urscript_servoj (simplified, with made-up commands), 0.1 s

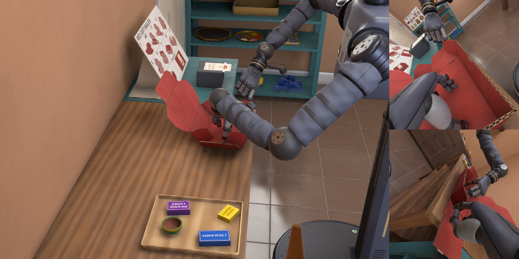R joints 63 74 -103 108 134 -17 -114, 437 -255 826, 45 11 -89, 1 99 13, 0, tips 33 78 95, 30 110 122, 5 40 64, -10 38 59, -22 38 55. L joints 43 22 -60 86 72 -65 -45, 478 -5 817, 1 -1 -100, 2 100 -1, 70, tips 15 -3 124, 24 -88 125, 6 -87 125, -10 -40 65, -22 -39 58. Torso joints 728. Base. Camera 360 1552 1763, 13 -85 -51, -99 -15 0
right: servoj([1.0921, 1.2857, -1.8045, 1.8823, 2.3426, -0.2922, -1.9868])
right: rq_move(255)
right: set_thumb([0.033, 0.078, 0.095])
right: set_index([0.030, 0.110, 0.122])
right: set_middle([0.005, 0.040, 0.064])
right: set_ring([-0.010, 0.038, 0.059])
right: set_little([-0.022, 0.038, 0.055])
left: servoj([0.7420, 0.3825, -1.0397, 1.5059, 1.2522, -1.1424, -0.7897])
left: rq_move(70)
left: set_thumb([0.015, -0.003, 0.124])
left: set_index([0.024, -0.088, 0.125])
left: set_middle([0.006, -0.087, 0.125])
left: set_ring([-0.010, -0.040, 0.065])
left: set_little([-0.022, -0.039, 0.058])
set_torso([0.728])
set_base([0.000, 0.000, 0.0000])

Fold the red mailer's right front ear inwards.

right: servoj([1.2177, 1.2068, -1.8895, 1.8549, 2.2369, -0.3105, -1.7763])
right: set_thumb([0.033, 0.079, 0.094])
right: set_index([0.029, 0.110, 0.122])
right: set_ring([-0.010, 0.037, 0.059])
left: servoj([0.7284, 0.3812, -1.0406, 1.4806, 1.2638, -1.1310, -0.8195])
left: rq_move(74)
left: set_thumb([0.015, -0.006, 0.124])
left: set_middle([0.006, -0.089, 0.125])
left: set_little([-0.021, -0.039, 0.058])
set_torso([0.727])
set_base([0.000, 0.000, 0.0002])
